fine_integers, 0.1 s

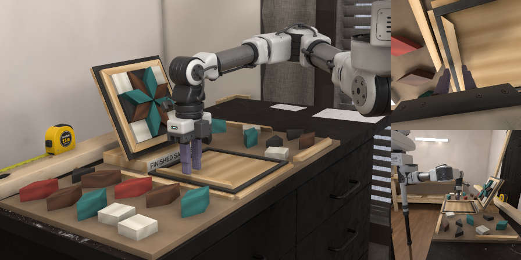R 631 134 62, 0 0 -100, 0 -100 0, 28. Base. Camera -95 1076 460, 58 -77 -25, -80 -59 -4
63058,13369,6194,31403,13,-68,2810,0,0,0

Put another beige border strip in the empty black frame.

67422,15427,7288,31395,-71,-63,2810,-2,2,0
